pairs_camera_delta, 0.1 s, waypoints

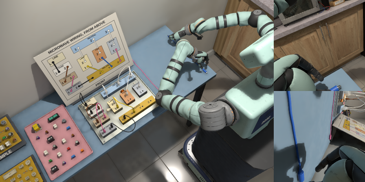R 218 -342 1588, -38 -22 90, -82 53 -22, 13, tips 12 21 104, 13 57 105, 5 37 62. L 380 -144 1461, 30 73 62, -81 54 -23, 12, tips 13 -22 105, 12 -56 106, 6 -37 62. Base. Camera 1289, -6 -47 -88

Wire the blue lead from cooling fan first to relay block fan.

R: position x=-7 y=+4 z=+32 rotation rx=+1.1 ry=-1.3 rz=-0.5 thumb thumb_x=+0 thumb_y=+1 thumb_z=+0 index index_x=-1 index_y=+0 index_z=+0 middle middle_x=+0 middle_y=+0 middle_z=+0 | L: position x=+6 y=+18 z=+25 rotation rx=+0.0 ry=+0.0 rz=-0.1 grip=-1 thumb thumb_x=+0 thumb_y=+1 thumb_z=+0 index index_x=+0 index_y=+0 index_z=+0 middle middle_x=+0 middle_y=+0 middle_z=+0 | base forward=+0 left=-1 turn_left=+0.0
